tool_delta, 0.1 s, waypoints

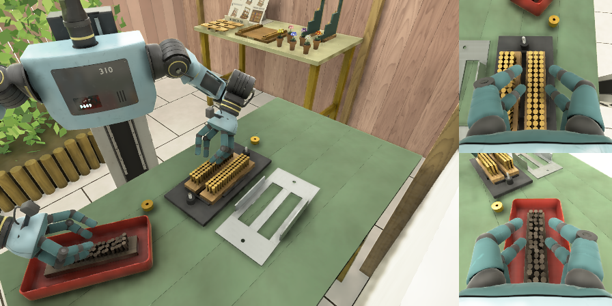R -330 504 319, 81 54 22, 26 0 -97, 38, tips 19 -26 131, 19 28 131, -19 24 131, -19 -24 131. L -73 492 578, -43 74 -51, -77 0 64, 40, tips 19 28 131, 19 -28 131, -19 -24 132, -19 24 132. Base. Camera 582, -2 64 77, 100 3 0

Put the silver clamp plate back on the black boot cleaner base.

R532493494507498495501t500499500i500500500m500503500r500496500 L522472479500500500501t500499500i500500500m500496499r500504499 B500500500
